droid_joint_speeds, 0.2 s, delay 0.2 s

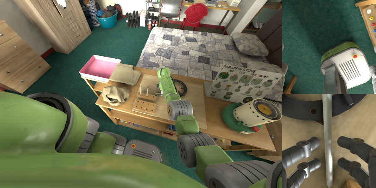R joints -19 30 35 21 140 102 -40, 622 -46 40, 7 -13 -99, -88 -48 0, 24, tips 19 -20 146, 18 20 146, -18 21 146, -18 -21 146. L joints 90 -23 44 89 55 -141 115, 84 528 49, 0 0 -100, 87 -50 0, 126, tips 18 74 147, 18 -74 147, -18 -74 147, -18 74 147. Torso joints 745. Base. Camera 99 20 778, 51 14 -85, 26 -97 0

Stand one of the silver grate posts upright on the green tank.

[0.00, 0.02, -0.03, -0.01, 0.01, -0.02, 0.01, 0.78, 0.000, 0.000, 0.000, 0.000, 0.000, 0.000, 0.000, 0.000, 0.000, 0.000, 0.000, 0.000, 0.00, 0.00, 0.00, 0.00, 0.00, 0.00, 0.00, 0.00, 0.000, 0.000, 0.000, 0.000, 0.000, 0.000, 0.000, 0.000, 0.000, 0.000, 0.000, 0.000, 0.000, 0.000, 0.000, 0.00]
